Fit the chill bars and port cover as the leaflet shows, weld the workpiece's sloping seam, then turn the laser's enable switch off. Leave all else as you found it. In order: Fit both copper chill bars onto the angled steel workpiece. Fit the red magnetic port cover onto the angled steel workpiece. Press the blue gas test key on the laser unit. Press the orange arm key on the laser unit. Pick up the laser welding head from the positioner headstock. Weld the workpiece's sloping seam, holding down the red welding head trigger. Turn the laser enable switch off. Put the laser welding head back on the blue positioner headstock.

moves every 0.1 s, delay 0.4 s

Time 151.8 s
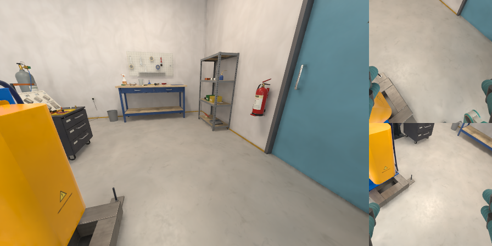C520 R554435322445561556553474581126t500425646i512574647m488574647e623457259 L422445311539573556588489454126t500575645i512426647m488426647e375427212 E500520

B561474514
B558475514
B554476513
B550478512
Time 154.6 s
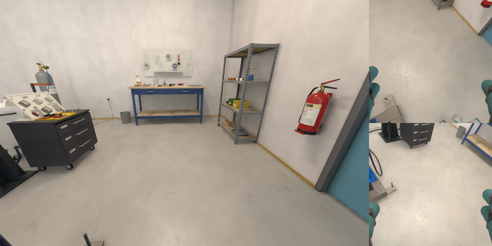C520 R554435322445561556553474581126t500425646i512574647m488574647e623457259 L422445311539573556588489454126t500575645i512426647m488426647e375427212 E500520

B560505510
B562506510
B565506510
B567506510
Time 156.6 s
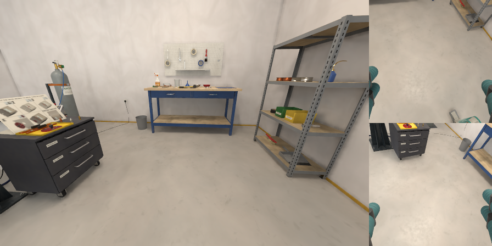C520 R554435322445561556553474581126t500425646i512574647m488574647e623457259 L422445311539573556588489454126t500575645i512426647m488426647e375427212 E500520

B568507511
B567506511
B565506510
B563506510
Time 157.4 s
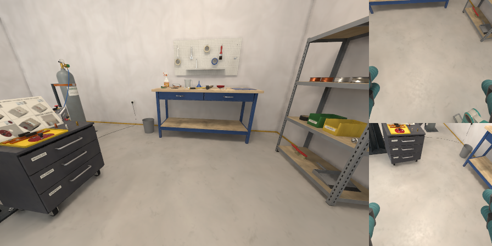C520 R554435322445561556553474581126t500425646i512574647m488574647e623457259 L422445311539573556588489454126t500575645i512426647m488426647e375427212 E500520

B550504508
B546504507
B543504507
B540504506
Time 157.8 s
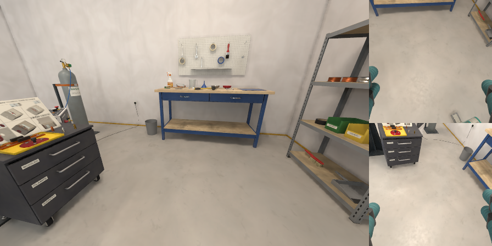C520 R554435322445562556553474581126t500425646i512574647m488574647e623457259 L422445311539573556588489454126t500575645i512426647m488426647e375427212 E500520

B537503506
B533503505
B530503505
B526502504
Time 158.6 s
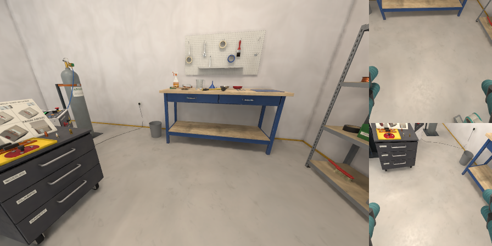C520 R554435322445562556553474581126t500425646i512574647m488574647e623457259 L422445311539573556588489454126t500575645i512426647m488426647e375427212 E500520

B506501501
hold
B502502501
B503504501
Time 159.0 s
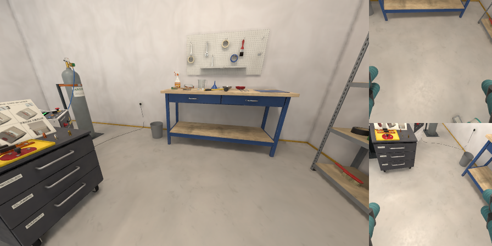C520 R554435322445562556553474581126t500425646i512574647m488574647e623457259 L422445311539573556588489454126t500575645i512426647m488426647e375427212 E500520

B505508502
B507512503
B510515504
B512518505
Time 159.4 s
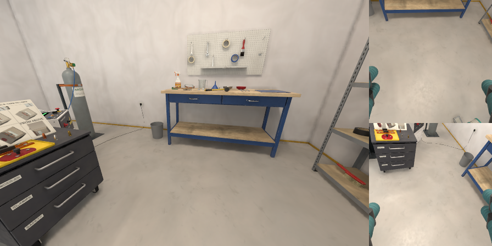C520 R554435322445561556553474581126t500425646i512574647m488574647e623457259 L422445311539573556588489454126t500575645i512426647m488426647e375427212 E500520

B513521506
B515524507
B517526507
B518529507
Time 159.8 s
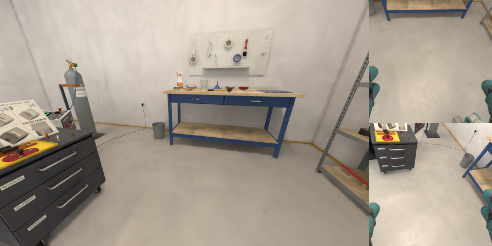C520 R554435322445561556553474581126t500425646i512574647m488574647e623457259 L422445311539573556588489454126t500575645i512426647m488426647e375427212 E500520

B519531508
B520533509
B521535510
B522536510
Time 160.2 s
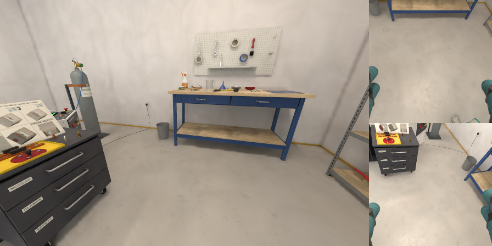C520 R554435322445561556553474581126t500425646i512574647m488574647e623457259 L422445311539573556588489454126t500575645i512426647m488426647e375427212 E500520

B523537510
B524538510
B524539511
B524539511
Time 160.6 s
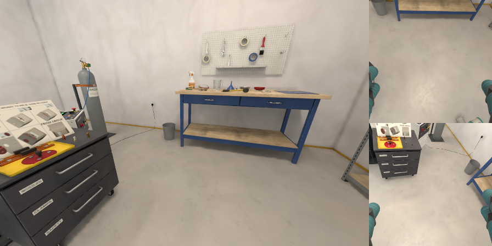C520 R554435322445561556553474581126t500425646i512574647m488574647e623457259 L422445311539573556588489454126t500575645i512426647m488426647e375427212 E500520

B524539511
B524539510
B524538510
B523537510
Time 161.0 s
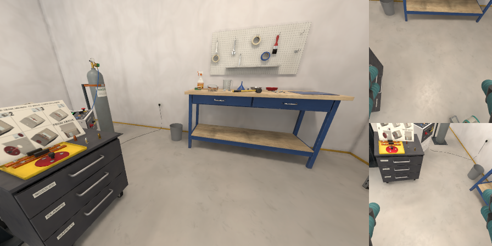C520 R554435322445561556553474581126t500425646i512574647m488574647e623457259 L422445311539573556588489454126t500575645i512426647m488426647e375427212 E500520

B522536510
B522535509
B521533509
B519530509
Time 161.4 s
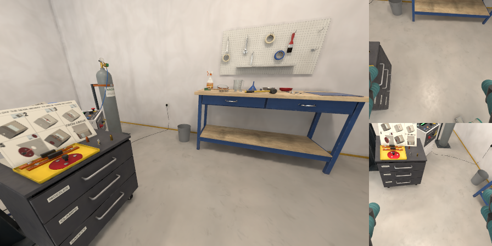C520 R554435322445561556553474581126t500425646i512574647m488574647e623457259 L422445311539573556588489454126t500575645i512426647m488426647e375427212 E500520

B517528508
B516526507
B515524506
B513521506
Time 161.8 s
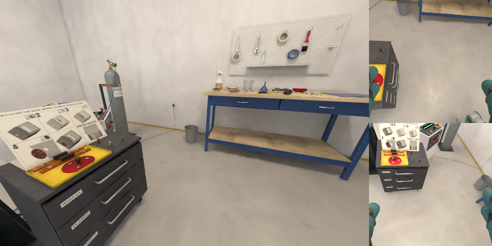C520 R554435322445562556553474581126t500425646i512574647m488574647e623457259 L422445311539573556588489454126t500575645i512426647m488426647e375427212 E500520

B511517505
B509514504
B507511503
B505508502
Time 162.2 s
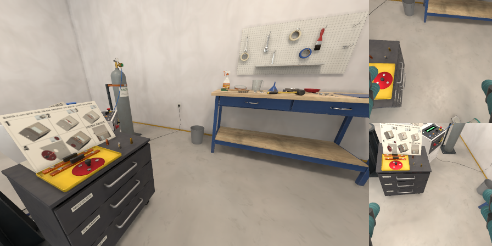C520 R554435322445561556553474581126t500425646i512574647m488574647e623457259 L422445311539573556588489454126t500575645i512426647m488426647e375427212 E500520

B503504501
hold
hold
hold
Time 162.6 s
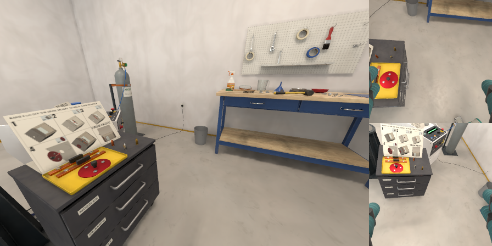C520 R554435322445562556553474581126t500425646i512574647m488574647e623457259 L422445311539573556588489454126t500575645i512426647m488426647e375427212 E500520

hold
hold
hold
hold
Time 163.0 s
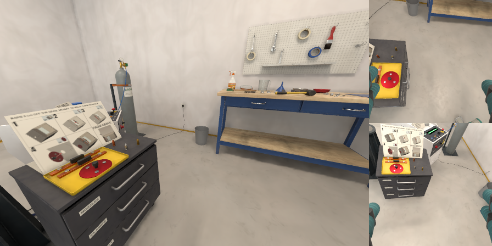C520 R554435322445562556553474581126t500425646i512574647m488574647e623457259 L422445311539573556588489454126t500575645i512426647m488426647e375427212 E500520

R500507499499503500500t500502500i500498500m500498500
R499515498497507501500t500511500i500489500m500489500
R498523496495511502500t500512500i500488500m500488500
R498529495494514502500t500510499i500489499m500489499
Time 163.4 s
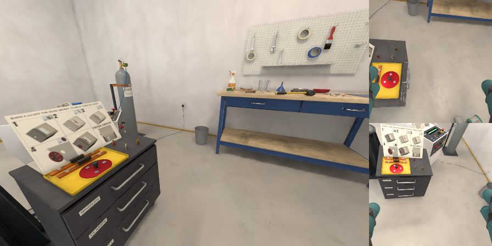C520 R554435322445562556553474581126t500425646i512574647m488574647e623457259 L422445311539573556588489454126t500575645i512426647m488426647e375427212 E500520

R498532495494515502500t500507499i500490499m500490499
R498533495494516502500t500506500i500489500m500489500
R498533495494516502500t500506500i500488500m500488500
R497532496494515502500t500506500i500488500m500488500
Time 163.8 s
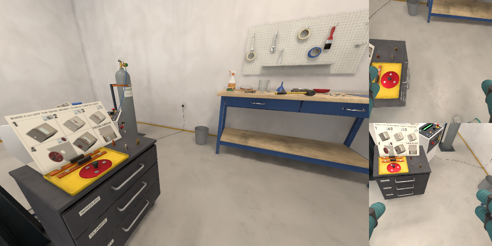C520 R553441321450563559561478576112t500435646i512564647m488564647e625458257 L422445311539573556588489454126t500575645i512426647m488426647e375427212 E500520

R498531496494515502500t500508500i500488500m500488500
R498532495493516502500t500508500i500488500m500488500
R498532495493516502500t500509500i500488500m500488500
R497532496494515502500t500509500i500488500m500488500
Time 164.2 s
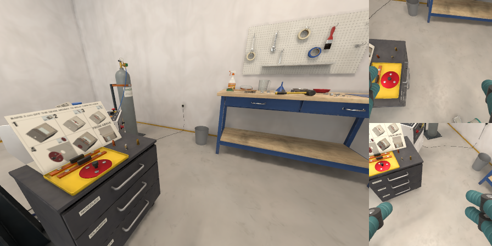C520 R553455319462568563578486561090t500443646i512551647m488551647e628460253 L422445311539573556588489454126t500575645i512426647m488426647e375427212 E500520

R497532496494515502500t500509500i500495500m500495500
R498531496494515502500t500510500i500495500m500495500
R498525496495512501500t500512500
R499518497496509501500t500502500
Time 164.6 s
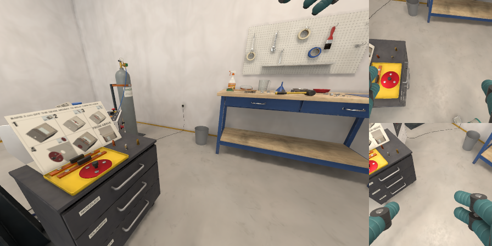C520 R552469317475573564591494542066t500452646i512536647m488536647e628462254 L422445311539573556588489454126t500575645i512426647m488426647e375427212 E500520

R499509499t500509498i500491498m500491498
Rt500502500i500499500m500499500
Rt500510498i500495499m500495499
Rt500501501i500504501m500504501
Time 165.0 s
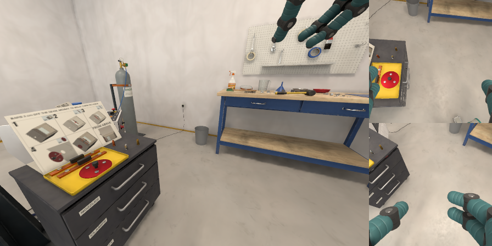C520 R551483316487578562598499522047t500465646i512529647m488529647e625465258 L422445311539573556588489454126t500575645i512426647m488426647e375427212 E500520

hold
L499502500
L496506499499498500500
L491511498497496500500
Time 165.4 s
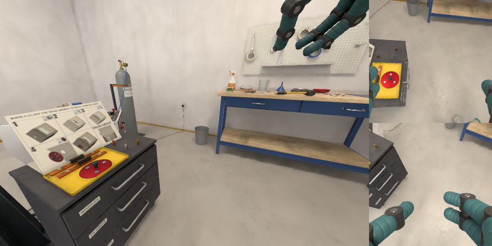C520 R551485315489579561598500518036t500471645i512524646m488524646e624466259 L422445311539573556588489454126t500575645i512426647m488426647e375427212 E500520

L488516497496495499500
L487522496495494499500
L487528497494493499500
L490532498494492500500
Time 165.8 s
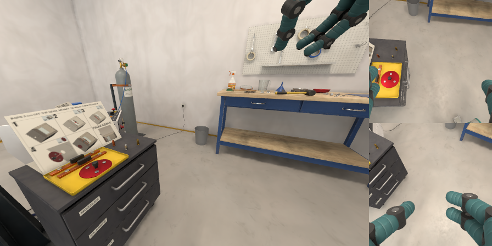C520 R551485315489579561598500518039t500471646i512528647m488528647e624466259 L422446311538574556588489455126t500575645i512426647m488426647e374428212 E500520

L495535499493492500500
L500536501493492501500e490526515
L507536502494493502500e491531522
L516535505495494502500e494532529
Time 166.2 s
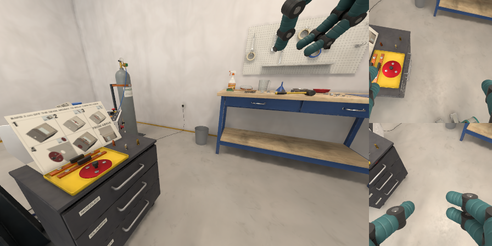C520 R551485315489579561598500518039t500471646i512528647m488528647e625466259 L416455309534577554592484464126t500575645i512426647m488426647e369436213 E500520

L521532507497495503500e499526532
Re500501500 L528526507499496505500e503522535
L532519507501497505500e508517538
L534515507503498505500e511514538
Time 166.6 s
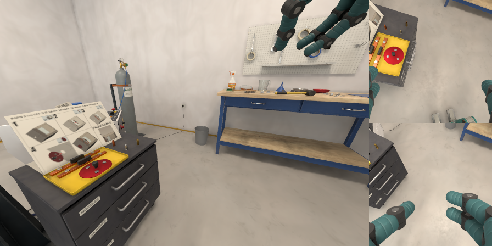C520 R551485315489579561598500518039t500471646i512528647m488528647e624466259 L417471309528582549595483476126t500575645i512426647m488426647e365449220 E500520

L534510506505498505500e512511535
L533505504506499504500e515504532
L530501503506500503500e514502527
L526500502506500503500e513500523
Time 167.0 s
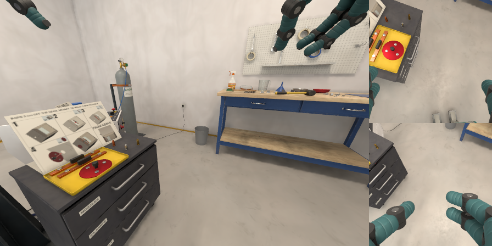C520 R551485315489579561598500518039t500471646i512528647m488528647e624466259 L428483312519585549598488482126t500575645i512426647m488426647e366459235 E500520

L520499501505500502500e511499518
L514499500503500501500e508498512
L507500500502500501500
hold
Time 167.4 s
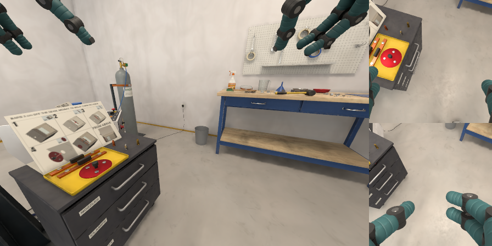C520 R551485315489579561598500518039t500471646i512528647m488528647e624466259 L442485315512582556599496483126t500575645i512426647m488426647e371462249 E500520

hold
L500500500
hold
hold
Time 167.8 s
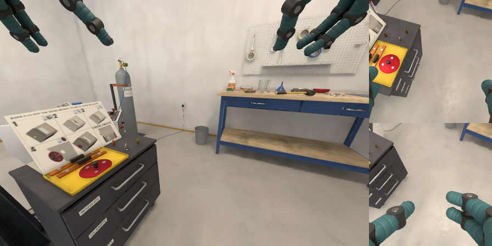C520 R551485315489579561598500518039t500471646i512528647m488528647e624466259 L448485315510579561599500483126t500575645i512426647m488426647e375461255 E500520

B500501500
B501503499
B502506498
B502508498
B502510498
B503512498
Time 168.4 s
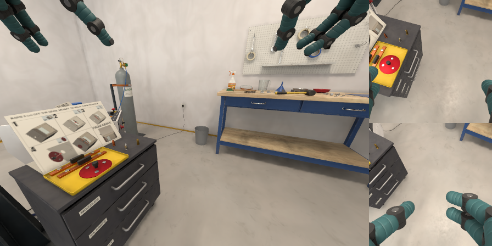C520 R551485315489579561598500518039t500471646i512528647m488528647e624466259 L449485315510579561599500483126t500575645i512426647m488426647e375461255 E500520

B504515497
B504517496
B504518495
B505520495
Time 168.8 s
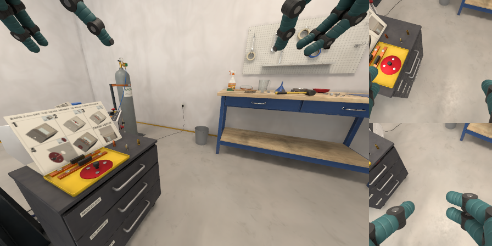C520 R551485315489579561598500518039t500471646i512528647m488528647e624466259 L449485315510579561599500483126t500575645i512426647m488426647e375461255 E500520

B505522495
B506523495
R499500500 B507525494
B507527494
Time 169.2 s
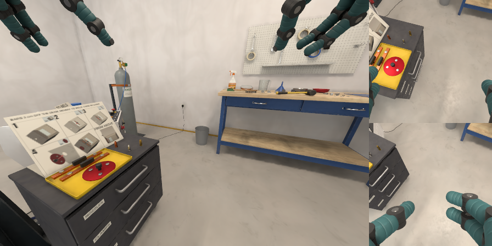C520 R551485315489579561598500518039t500471646i512528647m488528647e624466259 L449485315510579561599500483126t500575645i512426647m488426647e375461255 E500520

B507529493
B507530493
B508532493
B508533493
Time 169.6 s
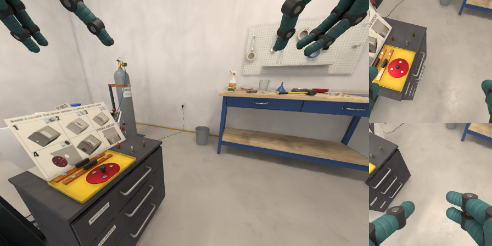C520 R551485315489579561598500518039t500471646i512528647m488528647e624466259 L449485315510579561599500483126t500575645i512426647m488426647e375461255 E500520

B509534492
B509535492
B509536491
B509537491
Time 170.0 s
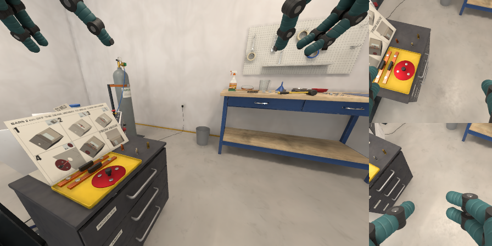C520 R551485315488579561598500518039t500471646i512528647m488528647e624466259 L449485315510579561599500483126t500575645i512426647m488426647e375461256 E500520

B510538491
B510539491
B510539491
B510539491
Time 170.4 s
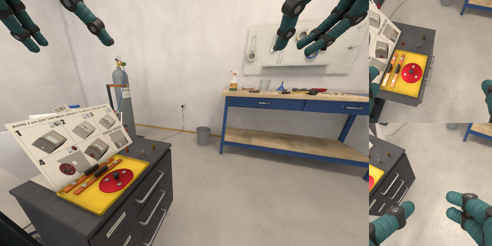C520 R551485315489579561598500518039t500471646i512528647m488528647e624466259 L449485315510579561599500483126t500575645i512426647m488426647e375461255 E500520

B510540491
B510540491
B510540491
B510540491
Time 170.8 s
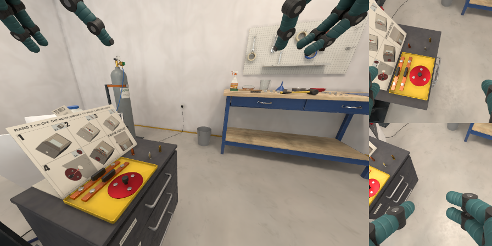C520 R551485315489579561598500518039t500471646i512528647m488528647e624466259 L449485315510579561599500483126t500575645i512426647m488426647e375461255 E500520

B510540490
B510540490
B510540491
B510539491
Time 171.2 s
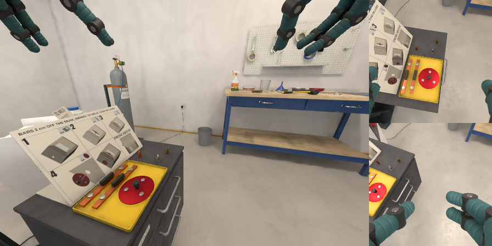C520 R551485315489579561598500518039t500471646i512528647m488528647e625466259 L449485315510579561599500483126t500575645i512426647m488426647e375461255 E500520

B510538491
B509537491
B509537492
B509536492
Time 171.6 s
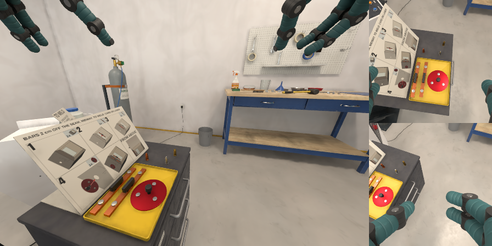C520 R551485315489579561598500518039t500471646i512528647m488528647e624466259 L449485315510579561599500483126t500575645i512426647m488426647e375461255 E500520

B509535492
B508534492
B508532492
B508531493
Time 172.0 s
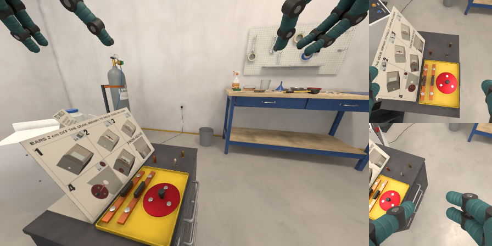C520 R551485315489579561598500518039t500471646i512528647m488528647e624466259 L449485315510579561599500483126t500575645i512426647m488426647e375461255 E500520

B508530493
B507528494
B506526494
B506525494
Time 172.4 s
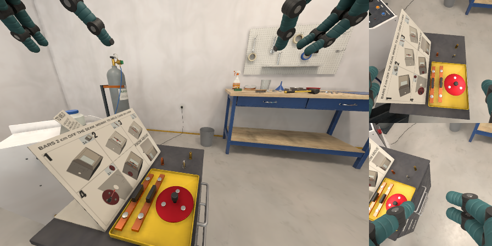C520 R551485315489579561598500518039t500471646i512528647m488528647e625466259 L449485315510579561599500483126t500575645i512426647m488426647e375461255 E500520

B506523494
B506521495
B505520496
B504518496
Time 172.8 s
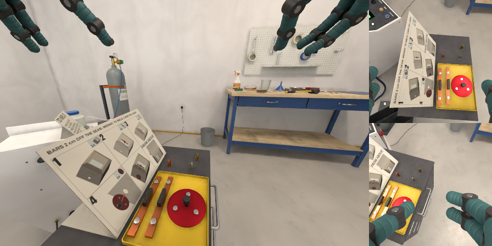C520 R551485315489579561598500518039t500471646i512528647m488528647e625466259 L449485315510579561599500483126t500575645i512426647m488426647e375461255 E500520

B504515496
B503513497
B503512498
B502510498
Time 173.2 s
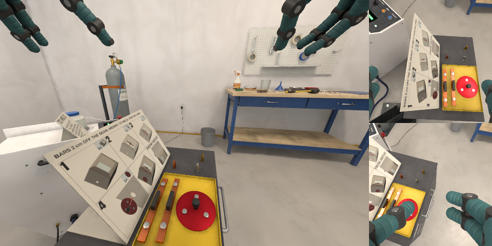C520 R551485315489579561598500518039t500471646i512528647m488528647e624466259 L449485315510579561599500483126t500575645i512426647m488426647e375461255 E500520

B502507498
B501505499
hold
hold
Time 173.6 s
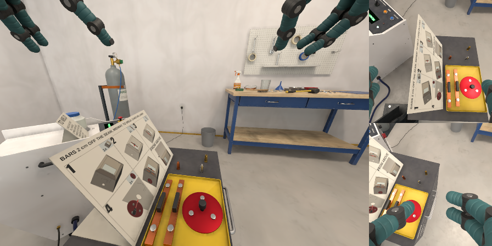C520 R551485315489579561598500518039t500471646i512528647m488528647e624466259 L449485315510579561599500483126t500575645i512426647m488426647e375461255 E500520

hold
R491507501498501500500t500506500i500495500m500495500 L499503501499500500500t500493500i500507500m500507500
R480516504496502501500 L498506502497500501500t500488500i500512500m500512500
R469526506494503501500t500506500i500495500m500495500 L496509504495500502500t500489500i500511500m500511500
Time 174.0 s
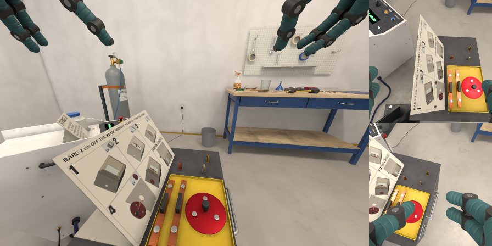C520 R551485315489579561598500518039t500471646i512528647m488528647e624466259 L449485315510579561599500483126t500575645i512426647m488426647e375461255 E500520

R462532507493504501500t500505500i500495500m500495500 L495511505494500502500t500491500i500511500m500511500
R459534508493505502500t500504499i500497499m500497499 L495513505493499501500t500493500i500511500m500511500
R458535507492505502500t500509497i500493498m500493498 L495513504493499502500t500494500i500511500m500511500
R457535507492504501500t500503499i500498499m500498499 L495512504493500502500t500494500i500511500m500511500
